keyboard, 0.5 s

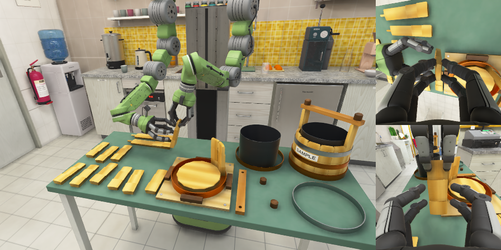R -96 431 847, 93 26 -26, -27 0 -96, 48, tips 18 -32 147, 18 32 146, -18 33 147, -18 -32 147. L -53 379 835, -26 96 7, 92 27 -28, 7, tips 19 12 146, 18 -11 147, -18 -10 147, -18 12 146. Base. Camera 1370, -2 43 90, 100 4 0

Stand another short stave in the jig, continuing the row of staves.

R> a99 f5 w22 k13 q8 j19 L> d30 f1 s11 k6 e22 l2 x7
